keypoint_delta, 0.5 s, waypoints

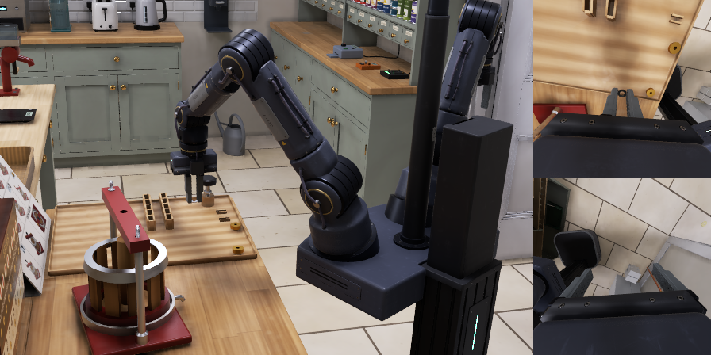R 638 538 2044, 0 100 0, 73 0 68, 110. L -167 692 1655, 0 100 0, 95 0 32, 15. Base. Camera 1704, 1 36 93, 100 -3 0

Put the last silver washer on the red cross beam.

R500500500 L458431322494500501506499497 B500500500
